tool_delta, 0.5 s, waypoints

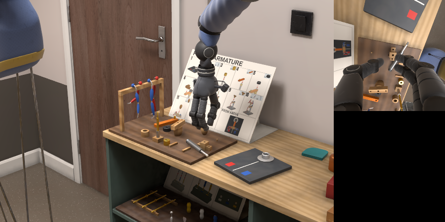R 132 715 1775, 2 100 -1, -60 0 -80, 27, tips 0 -26 177, 15 24 178, -15 24 178. Base. Camera 825, 0 35 94, 100 1 0

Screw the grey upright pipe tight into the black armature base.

R439511524499499555499t500501500i500500500m500500500 B500500500
